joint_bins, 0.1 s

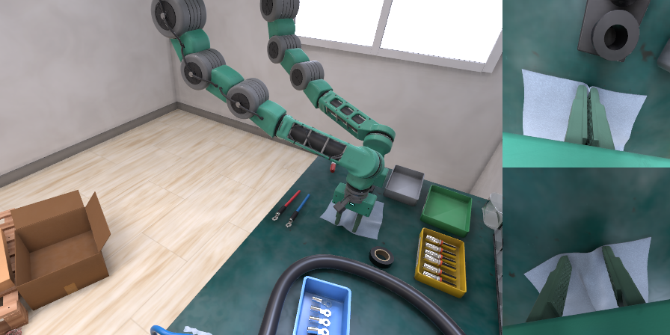R joints -13 27 28 24 152 95 67, 577 -97 773, 0 0 -100, -99 -14 0, 45. L joints -16 19 34 27 151 96 86, 550 74 766, 0 0 -100, 99 15 0, 2. Torso joints 344. Base. Camera 767 -789 1439, -54 62 -57, 74 67 3

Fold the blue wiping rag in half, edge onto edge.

128 127 129 128 128 129 128 133 128 128 128 128 128 128 128 0 128 128 128 128
